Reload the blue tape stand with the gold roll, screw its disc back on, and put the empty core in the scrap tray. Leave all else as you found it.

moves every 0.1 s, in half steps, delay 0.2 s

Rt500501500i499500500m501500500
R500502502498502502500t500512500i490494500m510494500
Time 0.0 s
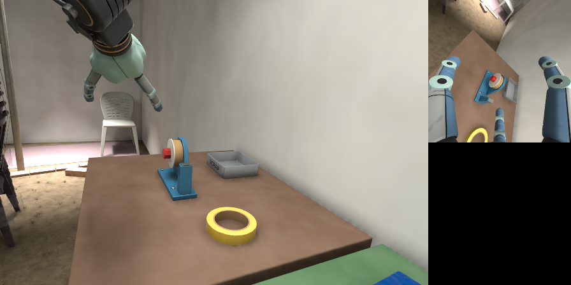C515 R455508387487549586587463534142t500418647i571541647m429541647e391431314

R499504504495506505500
R497510505492514509500t500511499i491495499m509495499
R496516509487520512500t500507499i491495499m509495499
R495522515484528517500t500506500i490495500m510495500
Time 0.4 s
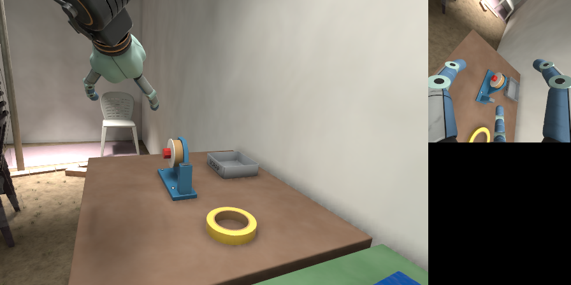C515 R455508388489551585589467532126t500429647i561535647m439535647e390431314

R494530517481536523500t500505500i490494500m510494500
R494536519482546527500t500506500i489494500m511494500
R496538522484556529500t500507500i490494500m510494500
R495540524486562530500t500508500i490494500m510494500
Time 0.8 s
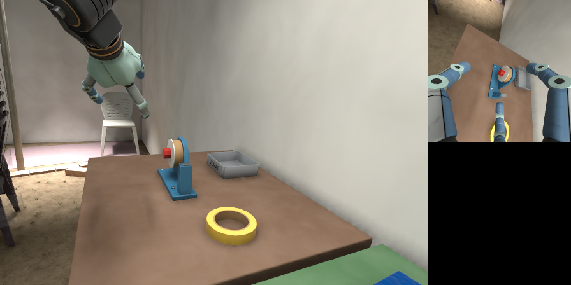C515 R454514391500560580598483513104t500437647i551529647m449529647e386431310

R497542524490564531500t500508500i490494500m510494500
R499542524494566527500t500508500i490494500m510494500
R500542522499566524500t500509500i491495500m509495500
R498538522504562519500t500510500i496497500m504497500
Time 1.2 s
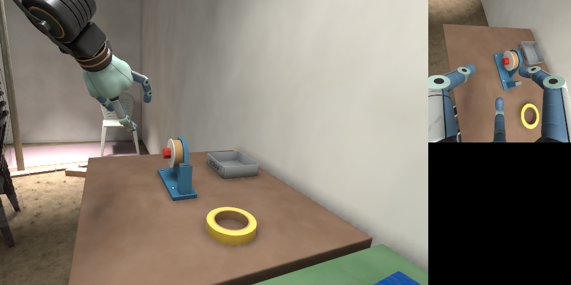C515 R453524396520570569594505467080t500446646i539522647m461522647e386431305

R498534518507552514500t500512500i497498500m503498500
R499526514509542508500t500504500
R501526515511540506500t500508498i486492496m514492496
R500534520517548507500t500504500i499500500m501500500
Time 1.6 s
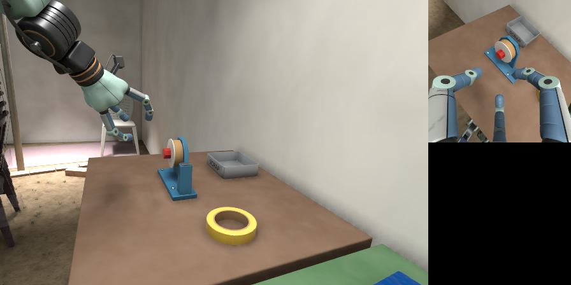C515 R453532401539571558571518432062t500459647i533519647m467519647e393431306

R501540527523558507500t500510498i489494497m511494497
R502542529530560502500t500501501i506503502m494503502
R503540527535556497500
R503538527540552494500
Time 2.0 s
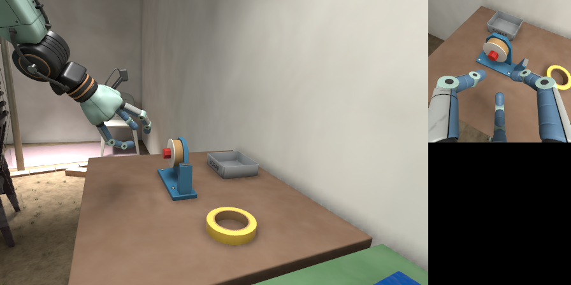C515 R454540405557566550539532414045t500466645i525514645m475514645e401432316

R502536529545546491500
R504536529549540488500i501501500m499501500
R506534530552534484500
R509532528554528484500
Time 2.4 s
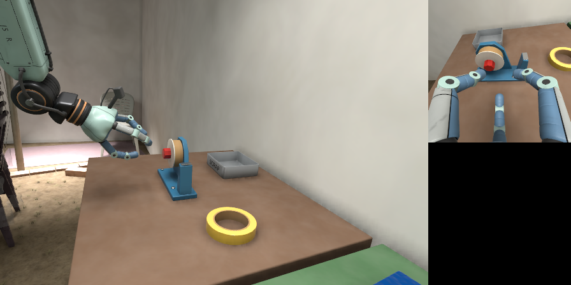C515 R455547411577547543510558419056t500464646i531517647m469517647e407439340

R509528526554522484500
R508524520552516484500
R507520518547512487500
R507516514539506489500
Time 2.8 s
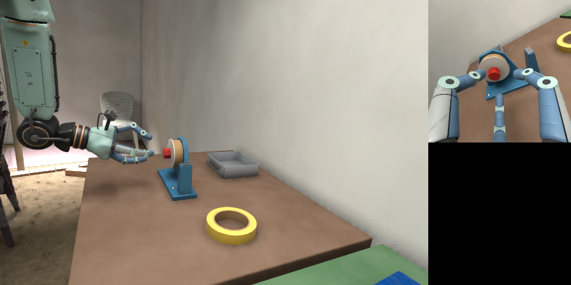C515 R457554417589521540504585447056t500464647i531518647m469518647e409454366

R507514507531504490500
R505508505522502494500
R505504503515502497500
hold
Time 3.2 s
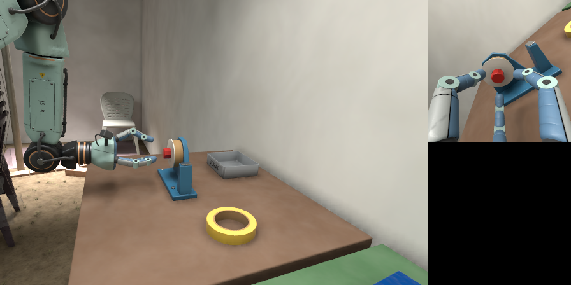C515 R458557420592503540509595471056t500464647i531518647m469518647e410468380

hold
R500500500
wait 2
R505502507504500501500t500505500i495497500m505497500
R511506515508500502500
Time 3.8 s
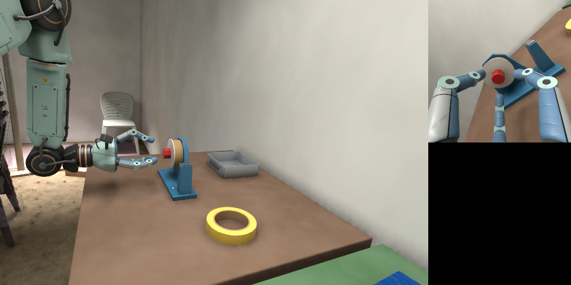C515 R459557420592500539510597476056t500464647i531518647m469518647e411470382

R518508520507500504500t500505500
R524510523509500504500t500505500i495497500m505497500
R528508524509500504500t500505500i495497500m505497500
R529504520505500503500t500505500i495497500m505497500
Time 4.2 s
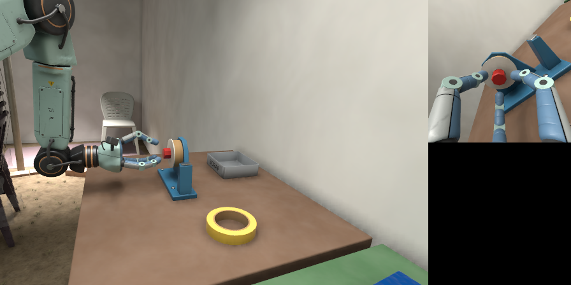C515 R462558423592500539508598481045t500469646i527515647m473515647e412472382

R520502512t500505500i495497500m505497500
R513500507t500505500i495497500m505497500
Rt500505500i495497500m505497500
Rt500499500i498499500m502499500
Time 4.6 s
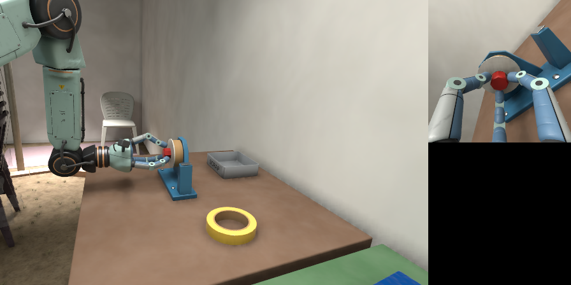C515 R467559427592500539506599485032t500475646i521512647m479512647e415474383

Rt500512495i483490491m517490491
Rt500525486i469482477m531482477
Rt500534478i460477464m540477464
Rt500532479i461477465m539479466
Rt500531480m538479467
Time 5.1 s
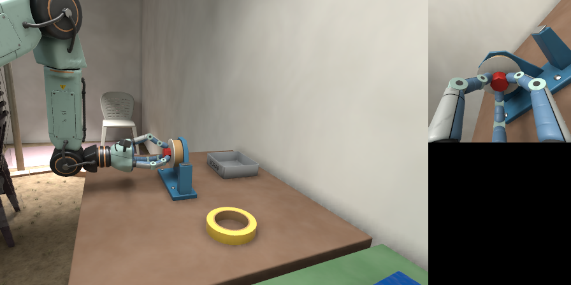C515 R467559427592500539506599484026t500478646i518510646m482510646e415474382

Rt500531481i461477466
R498500498498500498500m538480468
R498500498487500493500
R498502500470500488500
R500502500440500474500
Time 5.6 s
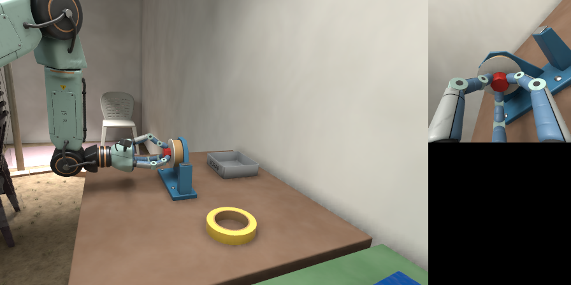C515 R468559427592500539508598483025t500479645i518511646m482509646e415474382

R500500500412498462500i464475466m541483467
R498502502398500459500i466473467m543485467
R498502502397500457500
R498502500399498457500i466472467m543487467
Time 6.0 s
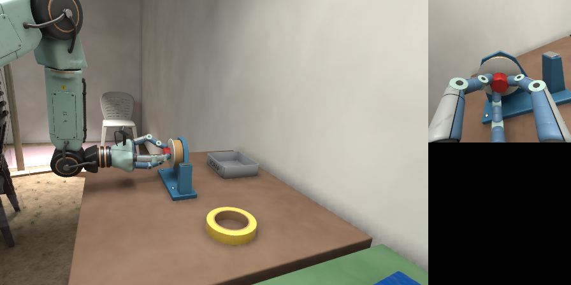C515 R468559427592500539527573438025t500480645i514514645m480505645e416474382

R500500500399498457500
R500500500399500457500
R498498500399500457500
R498498500399500457500
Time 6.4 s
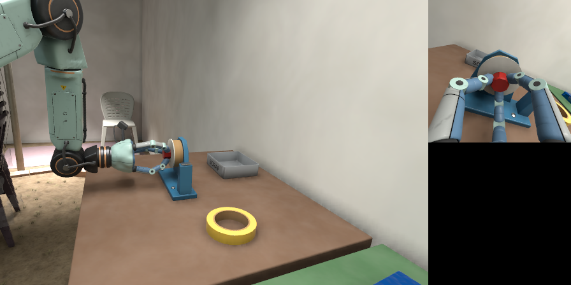C515 R468559427592500539539498408025t500480645i518511646m483509645e416474382

R500498500399500457500
R498498500399498457500
R498498500398498459500
R496498501399500457500
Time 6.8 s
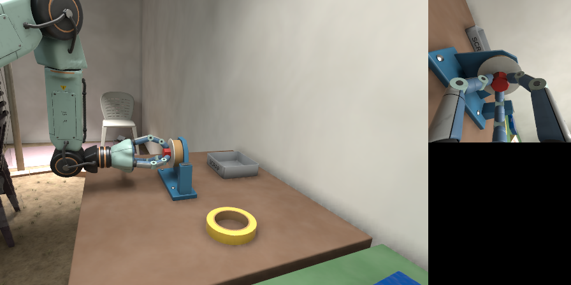C515 R468559427592500539526425439025t500480645i519510646m483509645e416474382

R496498501399500457500m539483468
R496498501398500459500
R494500501404500460500
R494500501440500476500
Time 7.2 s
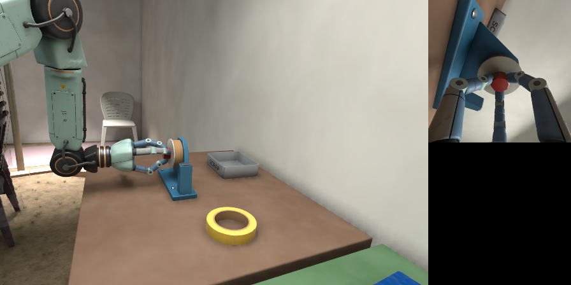C515 R468559427592500539496401510025t500479645i519510646m484510645e416474382

R496500501479500492500
hold
hold
R500500500500500500500
